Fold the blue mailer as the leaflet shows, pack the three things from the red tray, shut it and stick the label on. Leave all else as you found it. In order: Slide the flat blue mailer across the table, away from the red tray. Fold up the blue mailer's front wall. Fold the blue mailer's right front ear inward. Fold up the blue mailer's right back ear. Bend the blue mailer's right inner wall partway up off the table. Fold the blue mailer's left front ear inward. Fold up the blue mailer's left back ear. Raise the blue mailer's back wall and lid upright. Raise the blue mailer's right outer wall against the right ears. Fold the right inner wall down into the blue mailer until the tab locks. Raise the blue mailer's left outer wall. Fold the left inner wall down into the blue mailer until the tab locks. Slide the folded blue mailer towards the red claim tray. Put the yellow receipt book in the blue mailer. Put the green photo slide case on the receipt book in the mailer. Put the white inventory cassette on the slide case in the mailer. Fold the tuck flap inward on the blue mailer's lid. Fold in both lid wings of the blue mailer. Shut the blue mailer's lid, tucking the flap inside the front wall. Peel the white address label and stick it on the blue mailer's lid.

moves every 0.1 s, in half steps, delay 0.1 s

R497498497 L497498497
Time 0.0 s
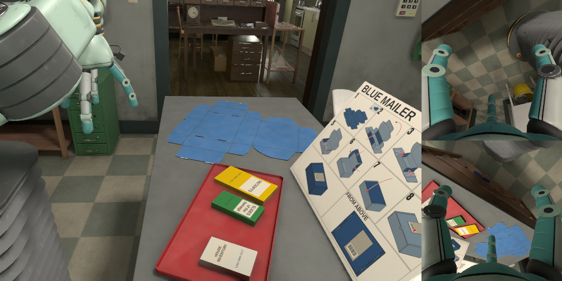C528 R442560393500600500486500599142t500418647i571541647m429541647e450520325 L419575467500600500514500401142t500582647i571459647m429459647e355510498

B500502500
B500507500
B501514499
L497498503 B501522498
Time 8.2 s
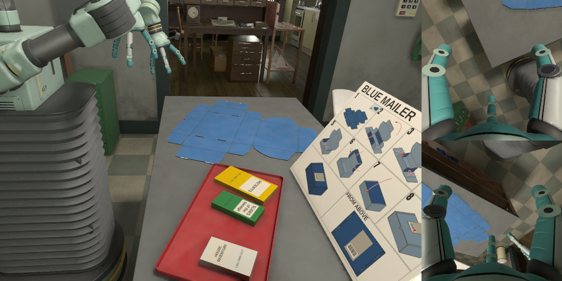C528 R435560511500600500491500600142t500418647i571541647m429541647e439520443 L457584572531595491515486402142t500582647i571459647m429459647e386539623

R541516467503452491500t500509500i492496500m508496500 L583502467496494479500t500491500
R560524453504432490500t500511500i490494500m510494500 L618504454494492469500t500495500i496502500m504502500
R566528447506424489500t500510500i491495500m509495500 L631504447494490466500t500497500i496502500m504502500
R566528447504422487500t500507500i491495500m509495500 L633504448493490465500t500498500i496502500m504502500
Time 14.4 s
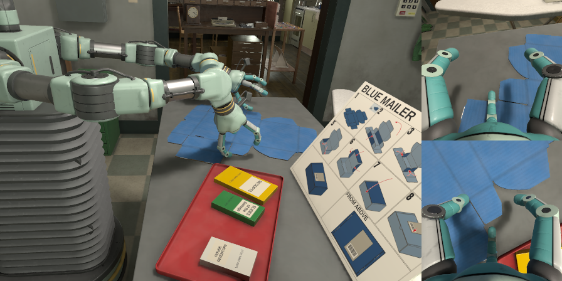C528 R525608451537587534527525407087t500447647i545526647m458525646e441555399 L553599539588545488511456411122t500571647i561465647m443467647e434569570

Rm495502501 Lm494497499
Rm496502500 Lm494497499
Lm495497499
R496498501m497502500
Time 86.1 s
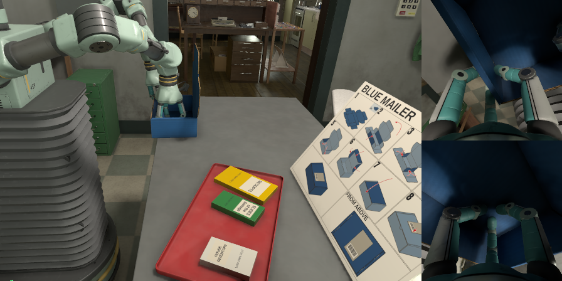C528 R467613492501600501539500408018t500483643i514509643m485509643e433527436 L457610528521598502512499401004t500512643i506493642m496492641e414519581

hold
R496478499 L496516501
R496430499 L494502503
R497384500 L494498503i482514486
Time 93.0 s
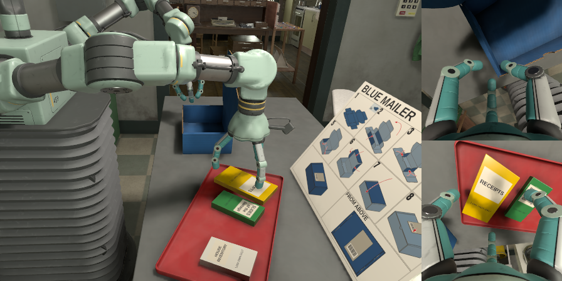C528 R524599404500600500439500421123t500431647i560535646m440535647e458532379 L486590505516598489514487402038t500527647i523486646m477487647e434513565

L548410531435484517500
L548412531435484517500
L548412528435484517500
L548412528436484519500
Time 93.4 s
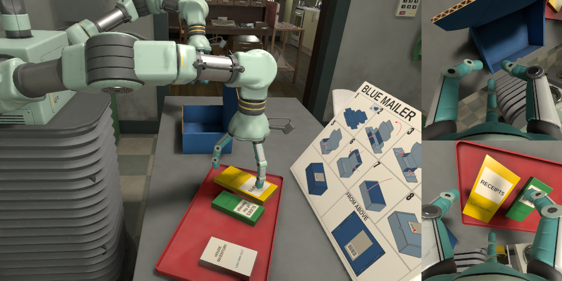C528 R524599404500600500439500421123t500431647i560535646m440535647e458532379 L494575509508590457525457413038t500527647i523486646m477487647e431521575

L547412527436484519500
L547414527436484519500
L547414527436484516500
L545416525436482516500
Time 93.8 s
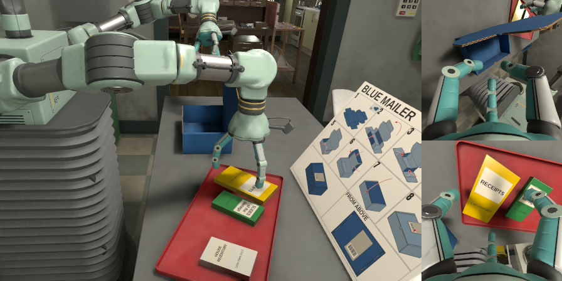C528 R524599404500600500439500421123t500431647i560535646m440535647e458532379 L502560513505570429538433436038t500527647i523486646m477487647e432528577

L554428511444484515500
L566450490453488513500
L561472476468492510500
L539488477
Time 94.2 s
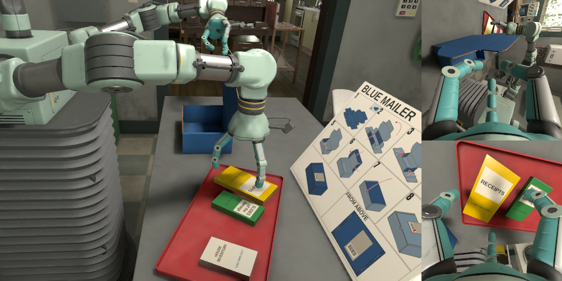C528 R524599404500600500439500421123t500431647i560535646m440535647e458532379 L511548515507545411549420464038t500527647i523486646m477487647e438535574

L515494487
hold
hold
hold
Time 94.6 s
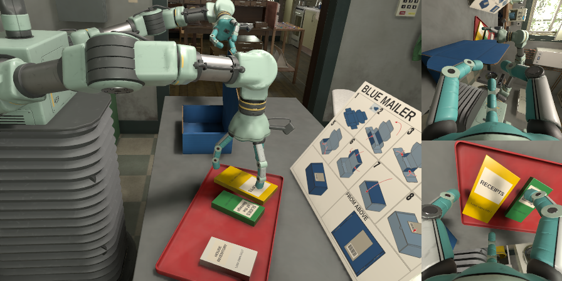C528 R524599404500600500439500421123t500431647i560535646m440535647e458532379 L517546512507538408551419471038t500527647i523486646m477487647e442537569

hold
hold
R496500499 L494498497
hold
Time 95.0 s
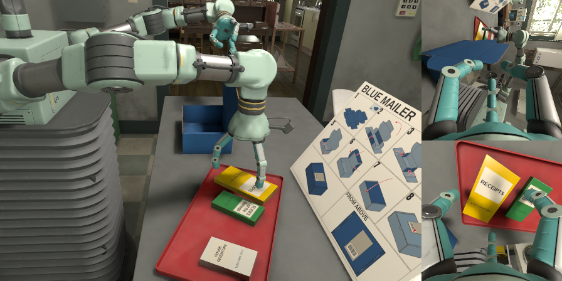C528 R524599404500600500439500421123t500431647i560535646m440535647e458532379 L517546512507538408551419471038t500527647i523486646m477487647e442537569

hold
R497498497
hold
hold
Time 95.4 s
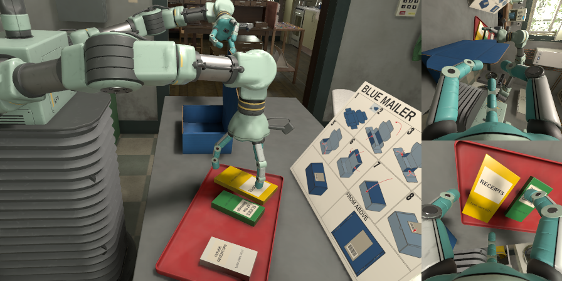C528 R524600404500600500439500421123t500431647i560535646m440535647e457532379 L516546512507538408551419471038t500527647i523486646m477487647e442537569

R497498500
R497502500t500499500i501500500m499500500
R499524499
R497546497500498500500
R497556497
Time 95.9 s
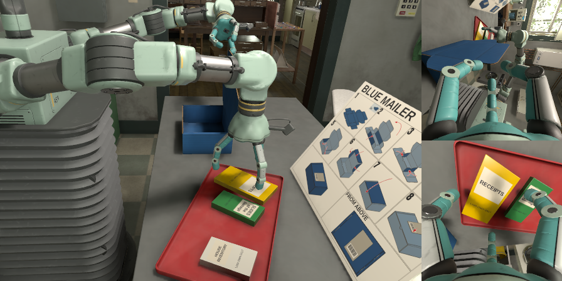C528 R524600404500600500439500421124t500430647i561535646m440535647e458533379 L516546512507538408551419471038t500527647i523486646m477487647e442537569

R497550497
R499542499
R497536500
R497524500
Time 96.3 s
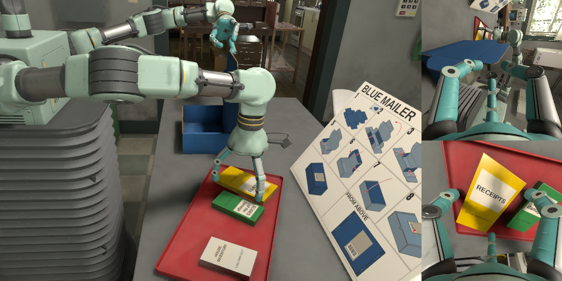C528 R524609403500600500440500420124t500430647i561535647m440535647e459538378 L517546512507538408551419471038t500527647i523486646m477487647e442537569

hold
R496502499
Rt500505500i495498500m504498500
Rt500512500i489494500m510494500
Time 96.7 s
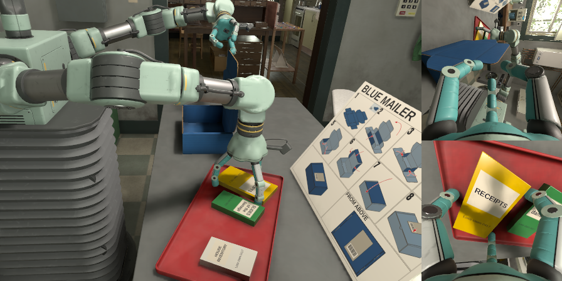C528 R524612403500600500440500420124t500430647i561535646m440535647e459539378 L516546512507538408551419471038t500527647i523486646m477487647e442537569

Ri489494500
Rt500508500i489494500m510494500
Rt500496500i498499500m501500500
Rt500501501i492495501m507496501
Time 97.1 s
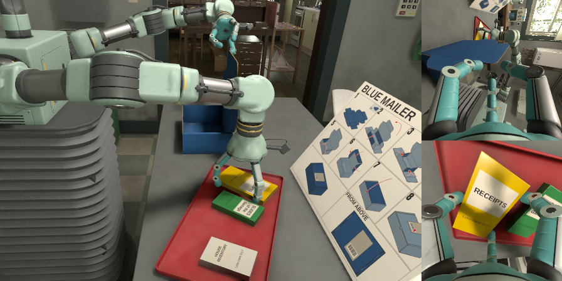C528 R524612403500600500440500420107t500439647i552531646m447531647e459539378 L516546512508538408551419471038t500527647i523486646m477487647e442537569

Rt500507501i485491501m514492501
Rt500516500i479487499m521488499
hold
Rt500517499i481487497m516489498 L496498499
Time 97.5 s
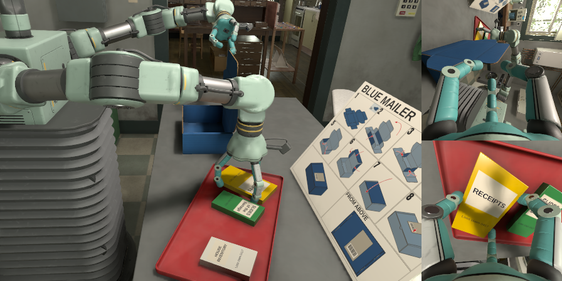C528 R524612403500600500440500420099t500438647i548529647m453528647e459539378 L516546512507538408551419471038t500527647i523486646m477487647e442537569

R497496500m514489498
R497476500i484487498
R494450503i485486498
R486422511501504499500
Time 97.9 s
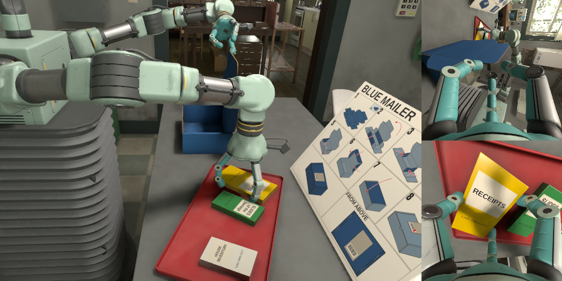C528 R524611403499600500440499420096t500439647i545529646m455528647e459539378 L516546512507538408551419471038t500527647i523486646m477487647e442537569

R470410524501508499500m513488498
R442422547500518500500
R416440568500524500500t500516500i486485498m512488499
R400456584500530500500e476448490
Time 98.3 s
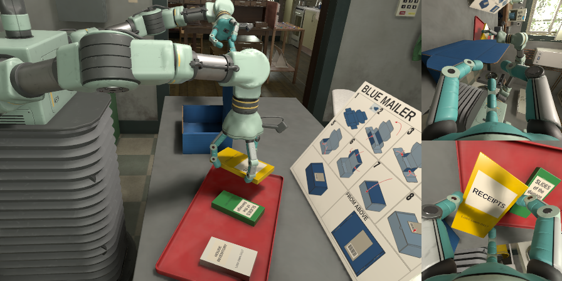C528 R519599408500600500435500424096t500438647i545528646m455527647e456531377 L516546512507538408551419471038t500527647i523486646m477487647e442537569

R397462593500532500500e480452500
R405466600500534500500e490458518
R415470610500538500500i486485498m511488498e502470535
R433474619501540501500
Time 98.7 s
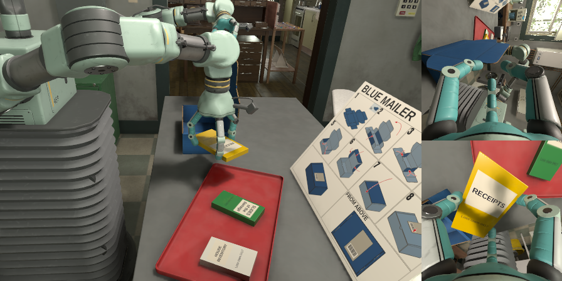C528 R504593423501600500423500436096t500438647i546527647m455527647e452523375 L516546512507538408551419471038t500527647i523486646m477487647e442537569

R450478628501542501500
R471484635501544501500
R487490639500546500500i487485498m510488499
R500496640500546500500
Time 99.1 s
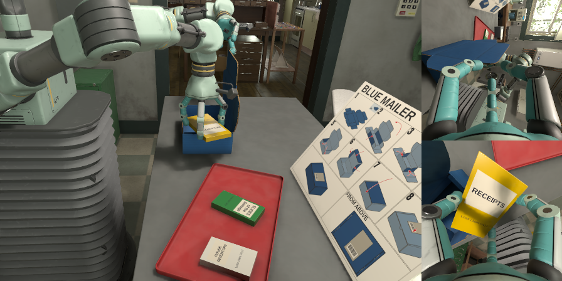C528 R496590444500600500410500456096t500437647i546527647m455526647e454519385 L516546512507538408551419471038t500527647i523486646m477487647e442537569

R501498641500546500500
R494502640501548501500
R485504629501544499500
R485504589501532499500i488485498m509488498
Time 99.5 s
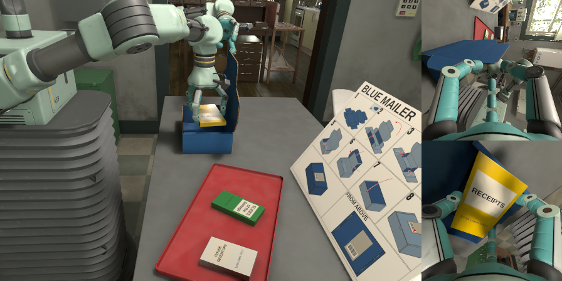C528 R496590467499600499402499481096t500437646i546527647m455526647e459520405 L516546512507538408551419471038t500527647i523486646m477487647e442537569

R489502545
hold
hold
Rt500518500i488485498m508488499
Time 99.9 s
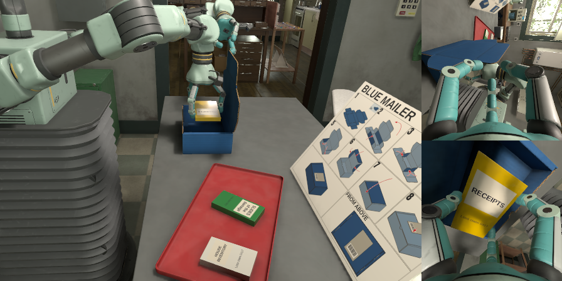C528 R495591475500600500400500492096t500437646i546526647m455526647e460521415 L516546512507538408551419471038t500527647i523486646m477487647e442537569

hold
hold
hold
R497494497 L494498497
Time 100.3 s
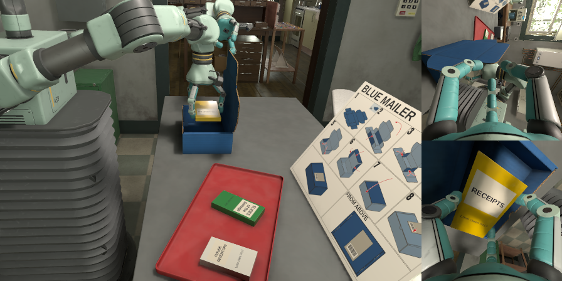C528 R495591475500600500400500492097t500436646i546526647m455525647e460521415 L516546512507538408551419471038t500527647i523486646m477487647e442537569

Ri489485498m507488499
hold
L494496497
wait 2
R497534497
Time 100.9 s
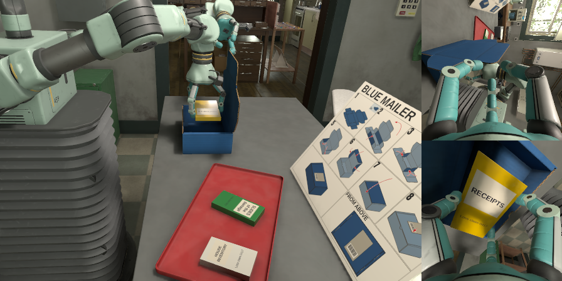C528 R495591475500600500400500492097t500436646i546526647m454525647e460521415 L516546512507538408551419471038t500527647i523486646m477487647e442537570

R500570497
R499600496
R500604497
R497588497
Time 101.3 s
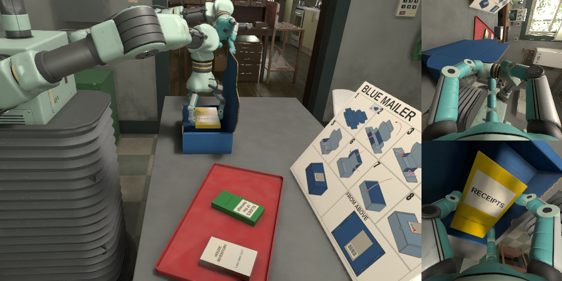C528 R495599475500600500400500492097t500436646i546526646m454525647e462526414 L516546512508538408551419471038t500527647i523486646m477487647e442537570

R497568497t500514500i491491499m506493499
R496540499t500505501i497496500m502497500
Rt500499500i501500500m499500500
Rt500498500i502501500m498501500
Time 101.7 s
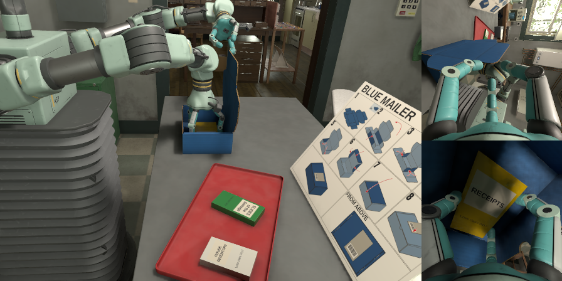C528 R495612475500600500400500492097t500436646i546527647m454525647e464534414 L516546512507538408551419471038t500527647i523486646m477487647e442537570

Rt500497500i503501500m497502500
Rt500497500i504502500m495502500
Rt500493500i513507500m486508500
Rt500498500i515508500m484509500
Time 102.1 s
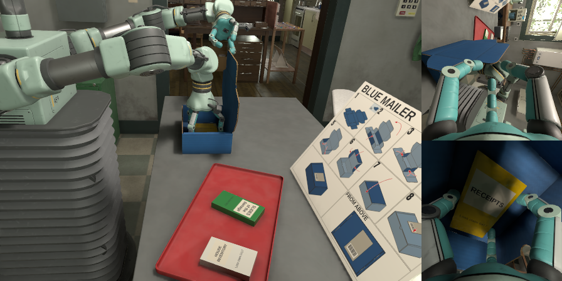C528 R495613475500600500400500492104t500431646i548528646m452527646e464534414 L516546512507538408551419471038t500527647i523486646m477487647e442537570

Rt500502500i515508499m485509499
Ri509505499m491507499
R497494497t500503500m495504499
R497470497i499499500m499502499
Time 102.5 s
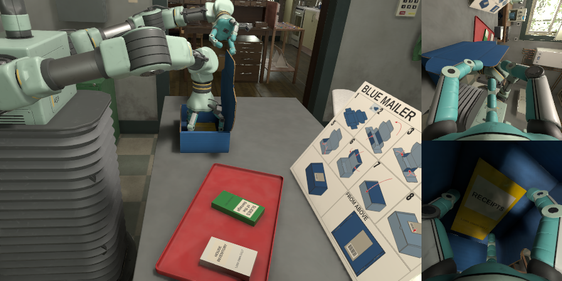C528 R495613475500600500400500492128t500431646i564537646m436537646e464534414 L516546512507538408551419471038t500527647i523486646m477487647e442537570

R497440497t500503501i498499501m500501500
R499400499t500508501i490494502m509495502
R499378490t500513501i484491503m517490504
R505386449500502500500t500514500i481489502m521487503
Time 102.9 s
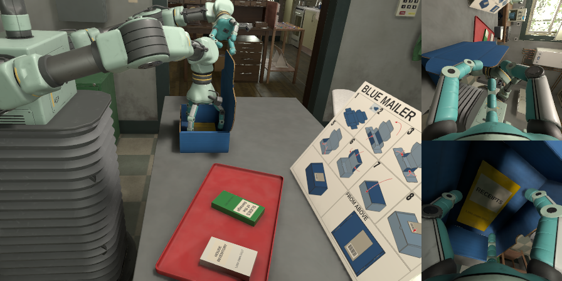C528 R495603475500600500400500492118t500437647i559534647m439536647e463530414 L516546512507538408551419471038t500527647i523486646m477487647e442537570

R509414400t500494499i501501499m499500499
R510450356500506500500t500492499i502501498m497501498
R509476334501506501500t500493500m496502498
R510494327500508500500t500502500
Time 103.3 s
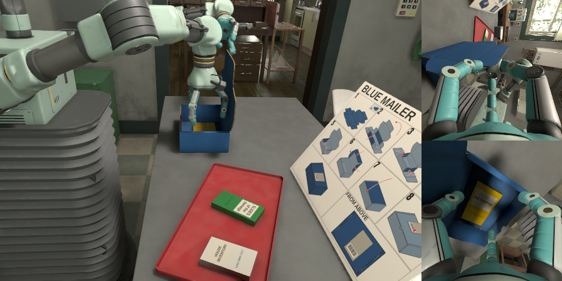C528 R497590460501600500400501493107t500437647i552530647m447531648e459520404 L516546512507538408551419471038t500527647i523486646m477487647e442537570

R516504330499506501500t500505500i497498500m503499500
R530512336499508501500t500503500i500500499m501500500
R543518340
R555524341500508500500i501501500
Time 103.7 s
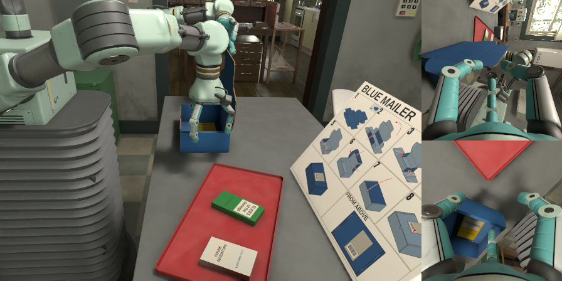C528 R500591433500600500400500497102t500441647i550529647m449530647e454520382 L516546512507538408551419471038t500527647i523486646m477487647e442537570

R563526343500508500500
R567526344499508499500
R568526345499508499500
R567526347499508499500
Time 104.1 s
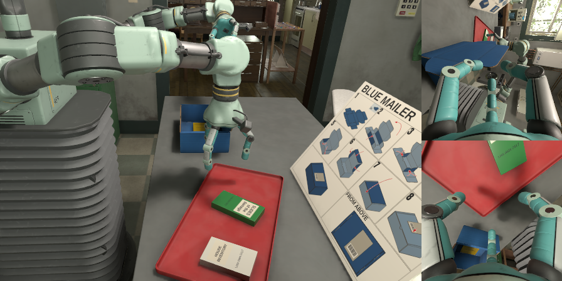C528 R511595408500600501400500502103t500440647i552530647m449530647e451526371 L516546512508538408551419471038t500527647i523486646m477487647e442537570

R563526354
R545516395499504499500
R524508442
R507500482499502499500
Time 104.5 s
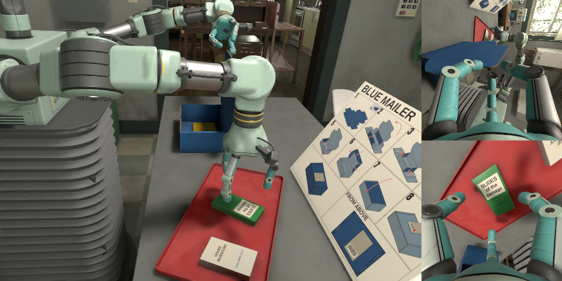C528 R520599386500600501400500505103t500440647i551530647m449530647e452532368 L516546512508538408551419471038t500527647i523486646m477487647e442537570

hold
hold
hold
hold
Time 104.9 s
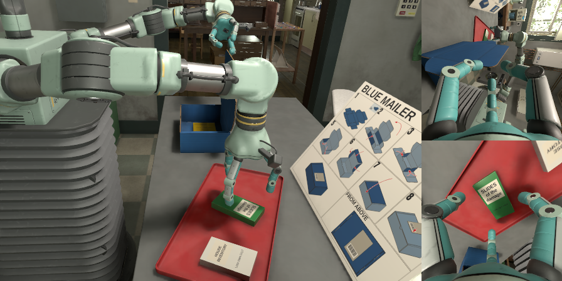C528 R521599385500600500400500506103t500440647i551530647m449530647e452533368 L516546512507538408551419471038t500527647i523486646m477487647e442537570

hold
hold
R497496503
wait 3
R494522503
R494546503
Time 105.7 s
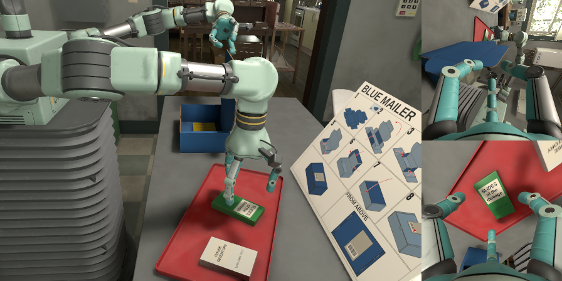C528 R521599385500600500400500506103t500440647i551530647m449530647e452533368 L516546512507538408551419471038t500527647i523486646m477487647e442537570

R493558501
R496552501
R496544501
R496536501t500504500i497498500m502498500
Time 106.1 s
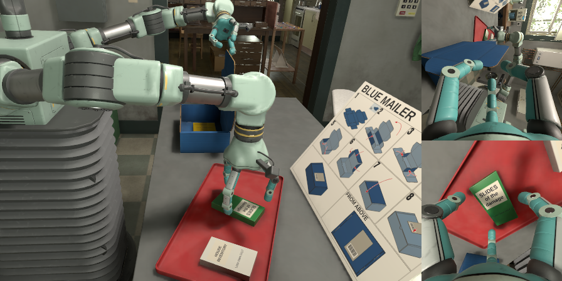C528 R521607385500600500400500506103t500440647i551530647m449530647e453537367 L516546512507538408551419471038t500527647i523486646m477487647e442537570

R496524501t500512500i490494500m509494500
R497512500i490494500
Rt500508500i490494500m509495500
Rt500504500i490494500m510494500
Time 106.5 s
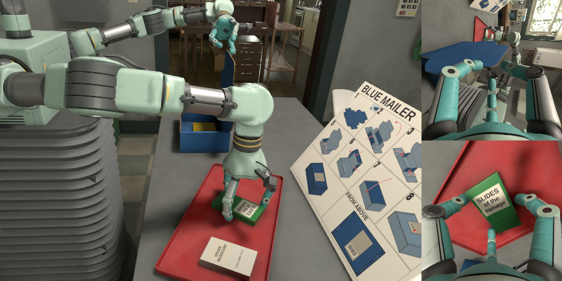C528 R521612386500600500400500506087t500450647i544526647m455526647e453539366 L516546512507538408551419471038t500527647i523486646m477487647e442537570

Rt500504500i491495500m510494500
Rt500500499i499500500m503499500
Rt500505499i493496499m506498499
Rt500511498i487492497m512494497
Rt500514498i482489495m517491496
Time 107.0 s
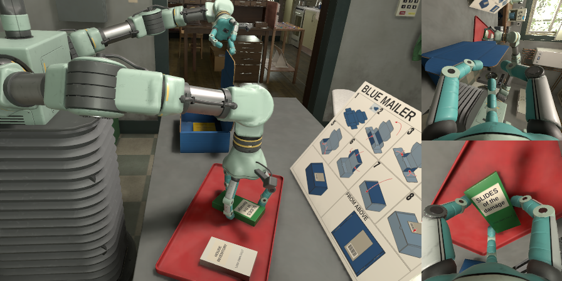C528 R521612386500600500400500506077t500453646i540523647m459523647e453539366 L516546512507538408551419471038t500527647i523486646m477487647e442537570

Ri482489495
Rt500514498i479488495m518492497
R497494500i480488495
R497472500m517494496e504484513
R496446504m517494496
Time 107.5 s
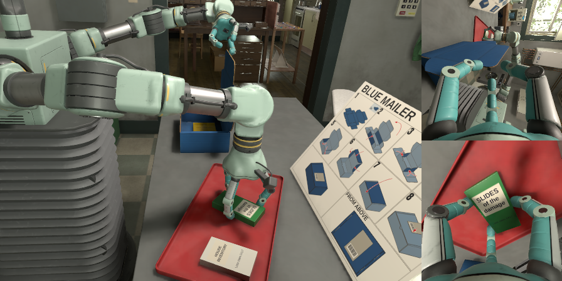C528 R521612386500600500400500506071t500457646i539522646m462520646e454539366 L516546512507538408551419471038t500527647i523486646m477487647e442537570

R486420523500506500500
R472412548500514500500
R454426584500524500500i480487495m517496496
R441446614500532500500
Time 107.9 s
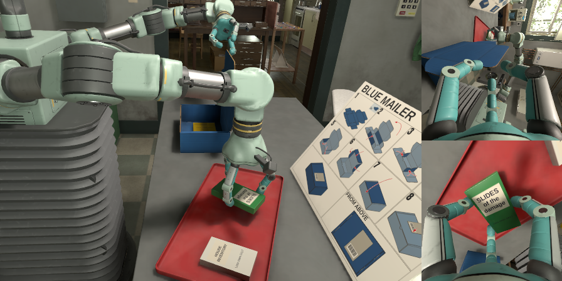C528 R519603388500600500400500508071t500457646i539522646m462520646e452533367 L516546512507538408551419471038t500527647i523486646m477487647e442537570

R432464632500536500500
R427472639500540500500
R430472642500540500500
R436472645500542500500
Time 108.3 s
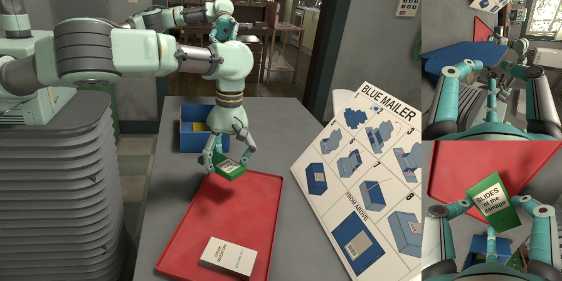C528 R510596408500600500404500527071t500457646i540522647m463521646e451525370 L516546512507538408551419471038t500527647i523486646m477487647e442537570

R450470647501542501500
R464472653501544501500m517496497
R476478656501546501500
R483486657500546500500i479488495m516491496
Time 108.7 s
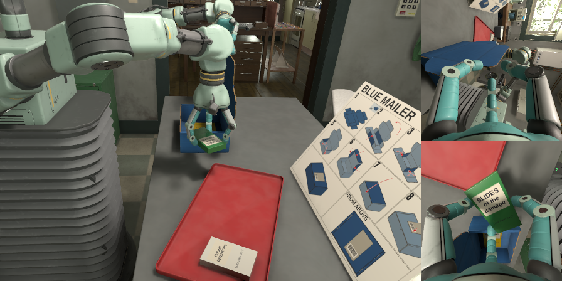C528 R502591431500600500412500548071t500457646i540522647m463521646e454521380 L516546512507538408551419471038t500527647i523486646m477487647e442537570

R487492658500546500500
R491496657500544500500
R493500658501546499500
R493504650501544499500
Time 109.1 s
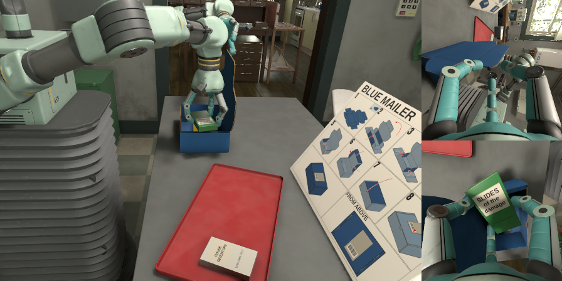C528 R500590457500600499428500569070t500458646i539523647m464519646e459521400 L516546512507538408551419471038t500527647i523486646m477487647e442537570

R492504608501532499500m516495496
R493502558
hold
R497496500503502500500
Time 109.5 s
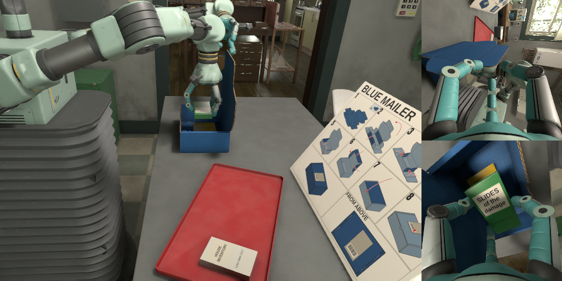C528 R499591477500600499443501582070t500458646i539523647m464519646e460523418 L516546513507538408551419471038t500527647i523486646m477487647e442537570

hold
Rt500512497i480486495m516496497
R499516499
R500546497
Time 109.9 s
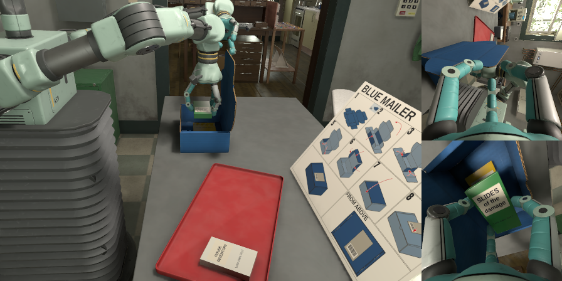C528 R499590478500600500443500582070t500458646i539523647m464519646e460523419 L516546512507538408551419471038t500527647i523486646m477487647e442537570

R499572496
R499584496i479488494m515493496
R497578497
R499564499
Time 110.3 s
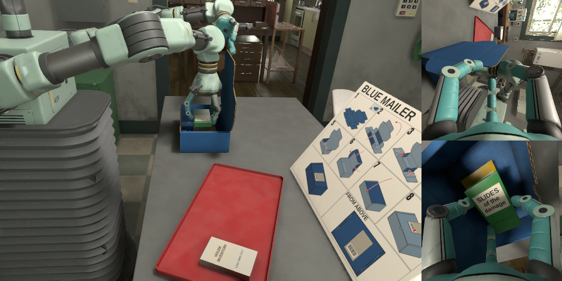C528 R499600478500600500443500582070t500458646i540523647m464519646e463529418 L516546512508538408551419471038t500527647i523486646m477487647e442537570

R497544497t500506499i489494498m508497498
Rt500501500i501500500m501501500
R497508497t500499500i502500500m499502500
Rt500497500i502500500m498502500
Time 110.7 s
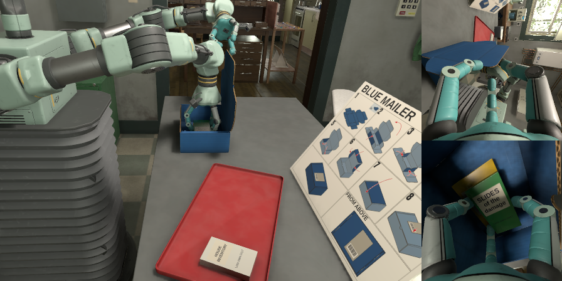C528 R499609478500600500443500582071t500458646i540524647m463519646e464534418 L516546512507538408551419471038t500527647i523486646m477487647e442537570

Rt500496500i503501500m497502500
Rt500491500i506503500m492505500
Rm493505500
Rt500495500i502501500m495505500
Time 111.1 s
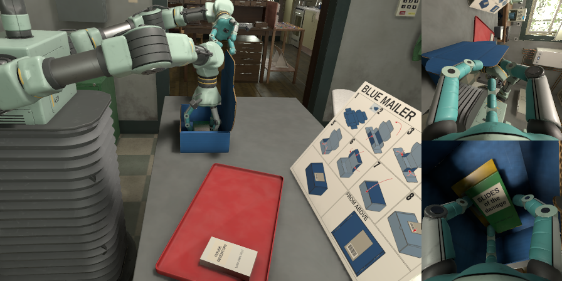C528 R499609478500600500443500582080t500453646i544525647m460521646e464534418 L516546512507538408551419471038t500527647i523486646m477487647e442537570

Ri499500500
hold
R497486497
R497464497
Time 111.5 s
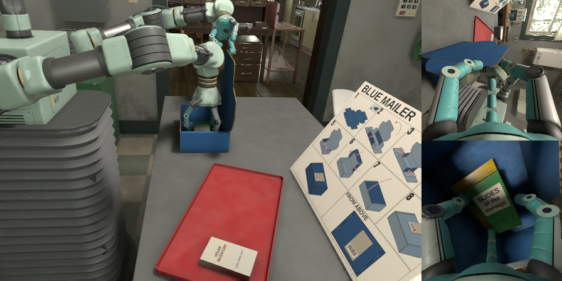C528 R499609478500600500443500582089t500448646i546527647m455526646e464534418 L516546512507538408551419471038t500527647i523486646m477487647e442537570

R497434497
R497406497
R498400473500506500500
R498414428500514500500e480442449
